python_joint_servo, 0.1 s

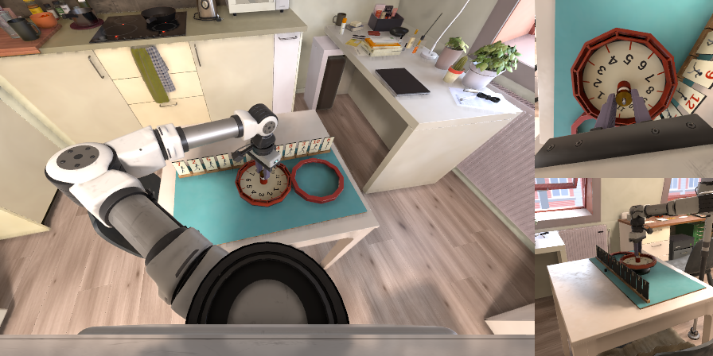R joints -61 96 97 120 89 81 168, 661 14 866, 0 0 -100, 72 70 0, 26. Torso joints 632. Base. Head 0 54. Camera 243 0 1414, 59 0 -81, 0 -100 0
arm.servo_j([-1.067, 1.670, 1.692, 2.089, 1.545, 1.420, 2.924])
arm.gripper.move(0.026)
torso.move(0.632)
base.move(0.000, 0.000, 0.000)
head.move(0.000, 0.946)

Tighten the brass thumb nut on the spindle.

arm.servo_j([-1.067, 1.669, 1.692, 2.090, 1.546, 1.419, 2.940])
arm.gripper.move(0.041)
